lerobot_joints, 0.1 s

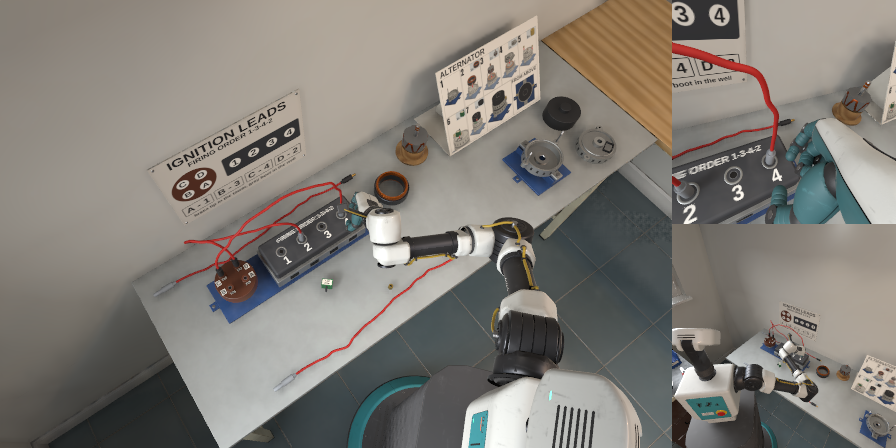R joints -9 58 119 18 -88 117, 418 -495 188, 42 9 -90, 8 -99 -6, 18, tips 17 24 107, 17 70 108, 6 44 74, -10 40 66, -21 39 60. Torso joints 450. Base. Camera 302 76 1374, 11 -41 -90, -97 -24 -1
{"j1.pos": -8.7, "j2.pos": 58.3, "j3.pos": 119.2, "j4.pos": 18.0, "j5.pos": -88.0, "j6.pos": 117.3, "grip.pos": 19, "thumb_x.pos": 16.6, "thumb_y.pos": 23.6, "thumb_z.pos": 106.8, "index_x.pos": 16.8, "index_y.pos": 70.1, "index_z.pos": 107.7, "middle_x.pos": 6.1, "middle_y.pos": 43.7, "middle_z.pos": 73.9, "ring_x.pos": -9.9, "ring_y.pos": 40.3, "ring_z.pos": 65.9, "little_x.pos": -21.4, "little_y.pos": 38.7, "little_z.pos": 59.6, "t1.pos": 450.0, "forward.pos": 0.0, "left.pos": 0.0, "turn_left.pos": 0.0}

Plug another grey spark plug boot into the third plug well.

{"j1.pos": -6.0, "j2.pos": 58.3, "j3.pos": 127.7, "j4.pos": 20.7, "j5.pos": -96.3, "j6.pos": 118.5, "grip.pos": 19, "thumb_x.pos": 16.4, "thumb_y.pos": 23.6, "thumb_z.pos": 106.8, "index_x.pos": 16.4, "index_y.pos": 69.9, "index_z.pos": 107.6, "middle_x.pos": 6.1, "middle_y.pos": 43.3, "middle_z.pos": 73.3, "ring_x.pos": -9.9, "ring_y.pos": 41.0, "ring_z.pos": 65.4, "little_x.pos": -21.2, "little_y.pos": 38.7, "little_z.pos": 59.7, "t1.pos": 450.0, "forward.pos": -0.1, "left.pos": -0.1, "turn_left.pos": 0.0}
